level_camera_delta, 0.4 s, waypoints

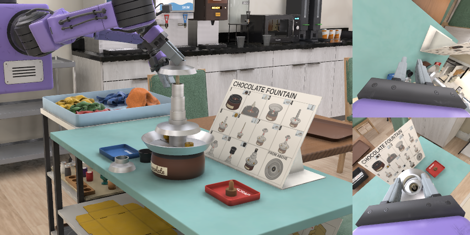R 6 167 1514, 70 71 -6, -8 0 -100, 52. L -30 308 1930, 36 84 -40, 57 -54 -62, 26. Base. Camera 537, 0 23 97, 100 0 0

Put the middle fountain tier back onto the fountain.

R500586501500500500489 L500500500 B500500500
